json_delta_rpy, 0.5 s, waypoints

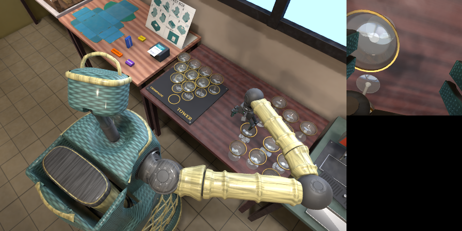R 628 -336 152, 0 2 -100, 20 98 2, 112. Base. Camera -116 -419 1279, 42 33 -85, 57 -82 -3

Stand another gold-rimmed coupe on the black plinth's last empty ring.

{"arm": {"position": {"x": -6.3, "y": -54.4, "z": -11.3}, "rotation": {"roll": -0.6, "pitch": 0.0, "yaw": -4.1}}, "base": {"forward": -0.3, "left": 0.0, "turn_left": 0.0}}
